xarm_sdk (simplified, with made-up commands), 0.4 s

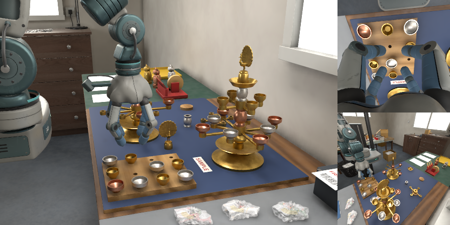R 383 -110 133, 0 1 -100, 77 64 1, 52, tips 0 -35 158, 35 0 157, 0 36 158, -36 0 158. Base. Camera 270 -872 460, 25 91 -33, 96 -27 0
arm.set_servo_cartesian([382.6, -110.0, 132.9, 179.7, -0.2, 130.0])
arm.set_gripper_position(276)
arm.move_thumb(0.0, -35.1, 157.6)
arm.move_index(35.1, 0.0, 157.4)
arm.move_middle(0.0, 35.9, 157.7)
arm.move_ring(-35.8, 0.0, 157.6)
base.move(0.0, 0.0, 0.0)

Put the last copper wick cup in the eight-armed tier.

arm.set_servo_cartesian([334.5, -178.3, 101.2, 179.9, 0.0, 133.8])
arm.move_thumb(0.0, -35.2, 156.9)
arm.move_index(35.0, 0.0, 157.5)
arm.move_middle(0.0, 36.1, 157.7)
arm.move_ring(-36.0, 0.0, 157.6)
base.move(0.1, 0.0, 0.0)
